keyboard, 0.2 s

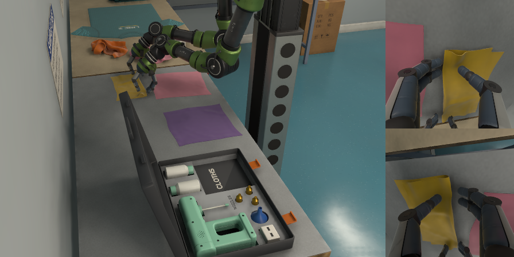R -279 857 1794, -18 98 -5, 94 19 28, 30, tips 0 -24 146, 12 23 147, -12 23 146. L -231 857 1614, -18 98 -5, -94 -19 -27, 30, tips 0 24 145, 12 -23 147, -12 -23 146. Base. Camera 884, 0 56 83, 100 0 0

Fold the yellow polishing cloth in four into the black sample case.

R> a10 r8 s2 L> a9 r8 s3
